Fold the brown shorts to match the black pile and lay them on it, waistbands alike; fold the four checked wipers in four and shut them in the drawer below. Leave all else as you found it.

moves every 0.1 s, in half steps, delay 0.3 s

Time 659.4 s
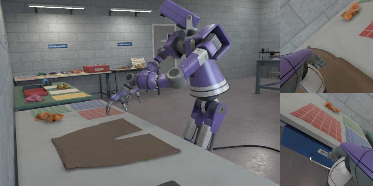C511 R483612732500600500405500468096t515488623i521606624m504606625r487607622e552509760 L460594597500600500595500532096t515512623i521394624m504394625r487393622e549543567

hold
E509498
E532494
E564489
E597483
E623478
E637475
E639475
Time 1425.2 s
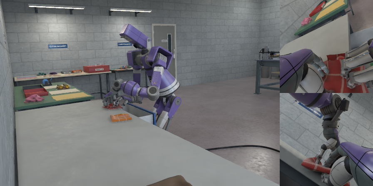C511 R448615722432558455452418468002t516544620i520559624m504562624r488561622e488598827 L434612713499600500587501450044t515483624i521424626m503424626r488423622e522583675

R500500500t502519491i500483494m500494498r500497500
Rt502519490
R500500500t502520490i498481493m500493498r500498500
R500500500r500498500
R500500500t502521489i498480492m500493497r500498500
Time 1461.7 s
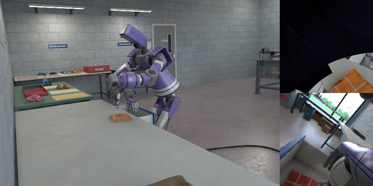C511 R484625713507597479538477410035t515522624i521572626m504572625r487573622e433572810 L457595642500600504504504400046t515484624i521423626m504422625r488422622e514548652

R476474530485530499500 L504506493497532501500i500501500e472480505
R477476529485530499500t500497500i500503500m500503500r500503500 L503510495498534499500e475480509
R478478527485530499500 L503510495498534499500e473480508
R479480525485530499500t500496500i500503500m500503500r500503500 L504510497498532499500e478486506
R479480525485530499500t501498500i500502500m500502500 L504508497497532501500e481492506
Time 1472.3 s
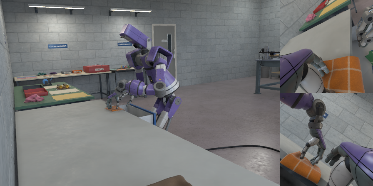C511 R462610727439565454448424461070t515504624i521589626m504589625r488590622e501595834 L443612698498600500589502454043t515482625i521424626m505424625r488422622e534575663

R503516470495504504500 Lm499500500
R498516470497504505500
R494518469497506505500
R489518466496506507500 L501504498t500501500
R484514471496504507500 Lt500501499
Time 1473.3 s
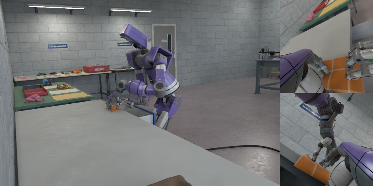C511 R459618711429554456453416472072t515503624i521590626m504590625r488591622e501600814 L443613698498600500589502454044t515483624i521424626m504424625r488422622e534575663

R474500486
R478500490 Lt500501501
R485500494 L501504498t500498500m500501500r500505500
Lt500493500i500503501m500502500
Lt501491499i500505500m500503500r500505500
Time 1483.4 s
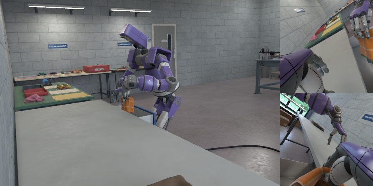C511 R469602720495592461497461408000t514541623i523552626m504553625r487547622e449582831 L458594663482597516573524436046t515484624i521423625m504423625r488422622e552564656

R507510508514476499500e459466484
R507510508514476499500e460466482
R505510507514478499500
R505510507515480501500
R505510507519484506500
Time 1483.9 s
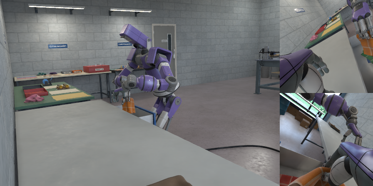C511 R472604723503596474519473405000t514541623i523552626m504553625r487547622e438573827 L458594663482597516573524436046t515484624i521423625m504423625r488422622e552564656

R505510507523488508500
R504510505523490508500
R504512505524490511500
R503512506524490511500t506531484
R505512507524490511500
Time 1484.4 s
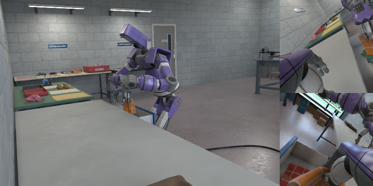C511 R473608726502600491534491406000t514541623i523552626m504553625r487547622e432569818 L458594663482597516573524436046t515484624i521423625m504423625r488422622e552564656

R506512506524490511500
R506512506524490511500
R503512506522490510500
R503514506522490510500
R502514505522490510500
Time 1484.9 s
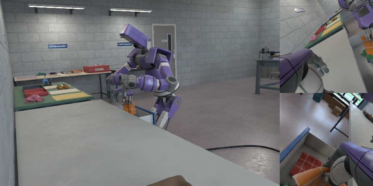C511 R474611728492599514542516411000t514541623i523552626m504553625r487547622e430568806 L458594663482597516573524436046t515484624i521423625m504423625r488422622e552564656

R502512505520490509500
R500510504516492509500
R501508503511496506500
R501504503505498503500
hold
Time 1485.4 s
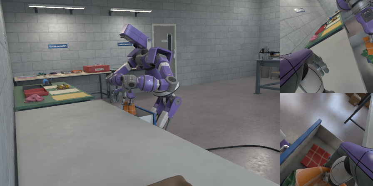C511 R474615731481593531548537420000t514541623i523552626m504553625r487547622e430567795 L458594663482597516573524436046t515484624i521423625m504423625r488422622e552564656

hold
hold
hold
hold
hold
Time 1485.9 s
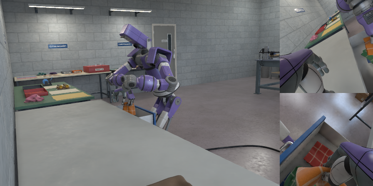C511 R474615731479591534548540422000t514541623i523552626m504553625r487547622e430567794 L458594663482597516573524436046t515484624i521423625m504423625r488422622e552564656

hold
hold
hold
hold
hold
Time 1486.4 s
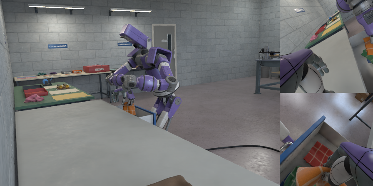C511 R474615731479592534548540422000t514541623i523552626m504553625r487547622e430567794 L458594663482597516573524436046t515484624i521423625m504423625r488422622e552564656

R501506498502500501500
R501512498504500502500
R504516497505500503500
R505520496507500504500
R505524496507500504500
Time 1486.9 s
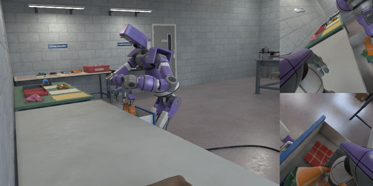C511 R474617731478591535548542423000t514541623i523552626m504553625r487547622e431567793 L458594663482597516573524436046t515484624i521423625m504423625r488422622e552564656

R506524494507500504500
R505524491507500504500
R506524489507500504500
R506522489
R508520489502500501500
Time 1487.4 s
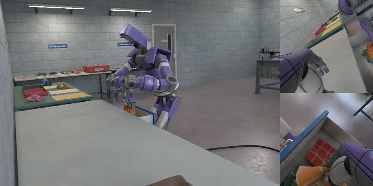C511 R475623730475588541546548426000t514541623i523552626m504553625r487547622e434569788 L458594663482597516573524436046t515484624i521423625m504423625r488422622e552564656

R508518489e507502483
R509518484501500503500
R508516482
R510518482
R512518482
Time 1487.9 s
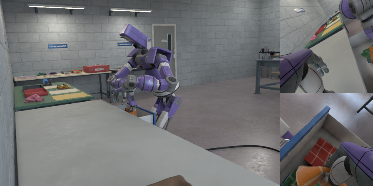C511 R477628726473586544545551427000t514541623i523552626m504553625r487547622e436571783 L458594663482597516573524436046t515484624i521423625m504423625r488422622e552564656

R511516481502500501500
R512516479
R511516481
R510518482
R509518484
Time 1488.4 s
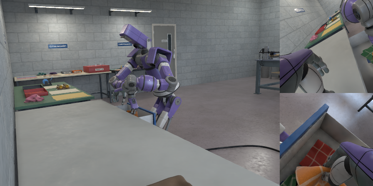C511 R480633721473585545545553428000t514541623i523552626m504553625r487547622e441573778 L458594663482597516573524436046t515484624i521423625m504423625r488422622e552564656

R509518484498500499500
R509516484496500498500
R509518484496500498500
R509518484496500498500
R509518484496500498500
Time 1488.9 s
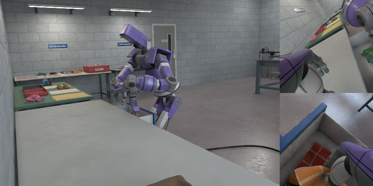C511 R482638716473586544545552427000t514541623i523552626m504553625r487547622e444575774 L458594663482597516573524436046t515484624i521423625m504423625r488422622e552564656

R509516484496498498500
R509516484496498498500
R507516488496500498500
R506512489
R504508493498500499500
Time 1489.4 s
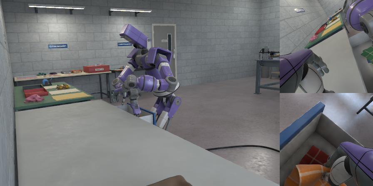C511 R485642712475587542546549426000t514541623i523552626m504553625r487547622e448576772 L458594663482597516573524436046t515484624i521423625m504423625r488422622e552564656

R503504495498500499500
R501502498
hold
hold
hold
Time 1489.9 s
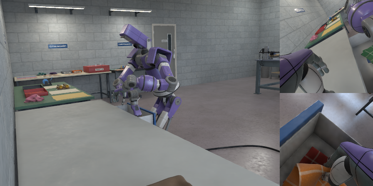C511 R486644710476588540547547425000t514541623i523552626m504553625r487547622e449577771 L458594663482597516573524436046t515484624i521423625m504423625r488422622e552564656

R500500500498500499500
R501502498496500498500
R502506496495500497500
R500508496493500496500
R500508496491500495500
R503508495491500495500
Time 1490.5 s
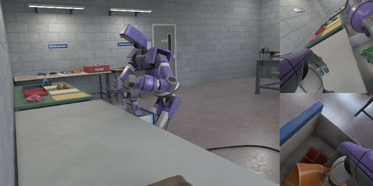C511 R486645710477589538547545424000t514541623i523552626m504553625r487547622e449578772 L458594663482597516573524436046t515484624i521423625m504423625r488422622e552564656

R503508495491500495500
R503508495491502495500
R502508496493502496500
R502508496493500496500
R503508495493500496500
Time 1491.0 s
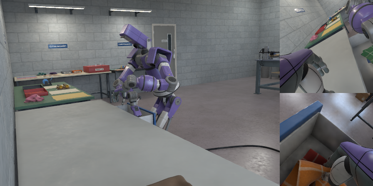C511 R487647708481593531549536420000t514541623i523552626m504553625r487547622e449579776 L458594663482597516573524436046t515484624i521423625m504423625r488422622e552564656

R502506496495500497500
hold
hold
hold
Ri496477489
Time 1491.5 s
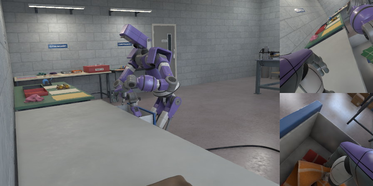C511 R487649707483595526549531419000t514541623i523552626m504553625r487547622e449581778 L458594663482597516573524436046t515484624i521423625m504423625r488422622e552564656

Rt505526488i497482492m500492496r500502500
Rt503509496i498497498m500500498r500508500
Rt502493501i500510501m500508500r500514500
Rt503489501i501510499m501509500r500510500
Rt502487502i501509499m501509501r500509500
Rt500493501i500504499m500504500
Rt500498500i500501500m500501500r500503500
Rm500499500
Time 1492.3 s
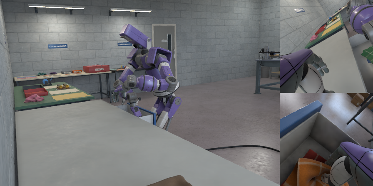C511 R487649707483595526549531419012t515534624i521561626m504562625r487560622e449581778 L458594663482597516573524436046t515484624i521423625m504423625r488422622e552564656

Rm500499500
hold
hold
hold
hold
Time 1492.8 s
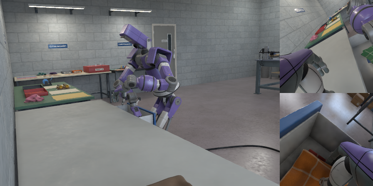C511 R487649707483595526549531419018t515530624i521564626m504563625r487564622e449581778 L458594663482597516573524436046t515484624i521423625m504423625r488422622e552564656

R501500498497500496500
R504500497494500494500
R505498496489500494500
R505498496488500493500
R506498494486500492500
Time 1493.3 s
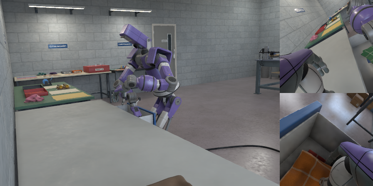C511 R488649707486596524550528418018t515530624i521564626m504563625r487564622e449581779 L458594663482597516573524436046t515484624i521423625m504423625r488422622e552564656

R507500495485498490500
R509498496485498490500
R507498495485500490500
R508496493484500491500e495502518
R508496493484500491500
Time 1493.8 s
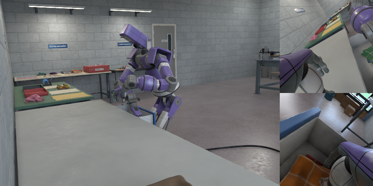C511 R490649705493599512552514416018t515530624i521564626m504563625r487564622e448583784 L458594663482597516573524436046t515484624i521423625m504423625r488422622e552564656

R508492493485500490500
R507492495487500491500
R504490497486502492500
R501488498488502493500m500501500
R499484502493500496500
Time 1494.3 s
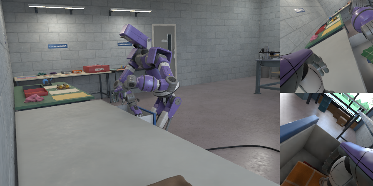C511 R492647702502600498553497415018t515530624i521564626m504563625r487564622e448584789 L458594663482597516573524436046t515484624i521423625m504423625r488422622e552564656

R499480502496500498500t500499500i500501500r500501500
R496478503496502498500
R496478503496502498500
R495478504
R494480503499502497500
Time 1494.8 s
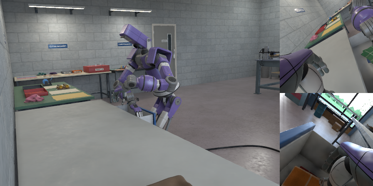C511 R492642702506599490551489415020t515530624i521564626m504564625r487565622e446584793 L458594663482597516573524436046t515484624i521423625m504423625r488422622e552564656

R494482503499502497500
R491482504498502499500
R488482505498502499500
R487484507498502499500
R486486508498502499500
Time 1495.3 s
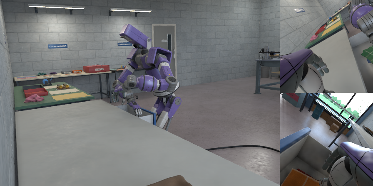C511 R491637703507599489550487414020t515529624i521564626m504564625r487565622e444582796 L458594663482597516573524436046t515484624i521423625m504423625r488422622e552564656

R484486509498502499500
R484486509498502499500
R486488508
R487490507
R490494506
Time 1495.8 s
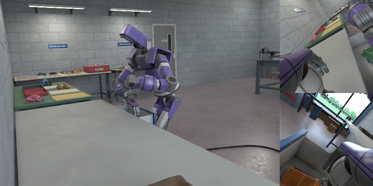C511 R487633705508599487548485414020t515529624i521564626m504564625r487565622e441581800 L458594663482597516573524436046t515484624i521423625m504423625r488422622e552564656

hold
hold
hold
R493492508496506498500
R487484516494512499500i500499500
R481476526492516498500
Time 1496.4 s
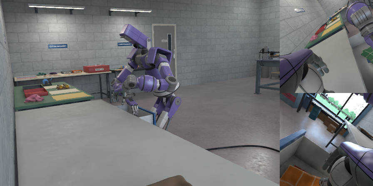C511 R485631707508599487548485414020t515529624i521564626m504564625r487565622e440579801 L458594663482597516573524436046t515484624i521423625m504423625r488422622e552564656

R478472531492520498500r500499500
R474468536490522497500t500501500m500499500
R472468539490524497500
R472468542488526498500t500503499i500497499
R472470542488526498500t500501500i500499500m500499500r500499500
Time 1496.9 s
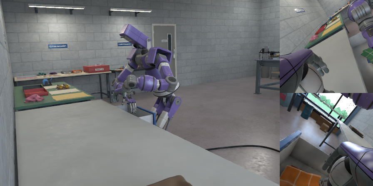C511 R480625712507598479535478409020t515529624i521564626m504564625r487564622e442580816 L458594663482597516573524436046t515484624i521423625m504423625r488422622e552564656

R471472544488524498500t500502500i500498500
R472476542489524499500t500505499i500497499m500498499r500499500
R472478542490526497500t500499500i500499500m500499500
R472480542488526498500t500503499i500498499m500498499r500499500
R473482545488526500500t500498501i500502500m500500501
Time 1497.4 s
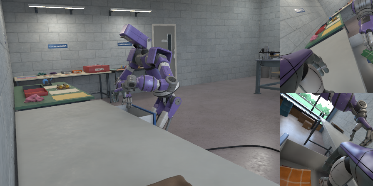C511 R472617723503594467513467406015t515532624i521561625m504563625r487563622e449579836 L458594663482597516573524436046t515484624i521423625m504423625r488422622e552564656

R473484545489526503500t500501500i500499500m499500500
R474486543488526505500t500498501i500501501m500500501
R473486545486526504500t500502500m500499500r500499500
R476486544486526504500t500507498i500497499m500497499e561482552
R475488546488528505500t500501500i500499500m500499500
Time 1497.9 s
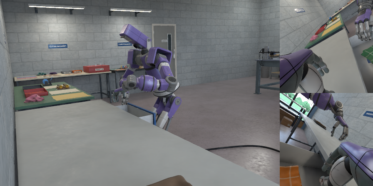C511 R464611735494590458490457410013t515533624i521560625m504561625r487562621e462576853 L458594663482597516573524436046t515484624i521423625m504423625r488422622e552564656

R475490546488528505500t500498501i500501500
R475490546488526505500i500501501r500499500
R474490547488526505500
R473492545488528505500i500501500m500499500
R476496544488526505500i500499500
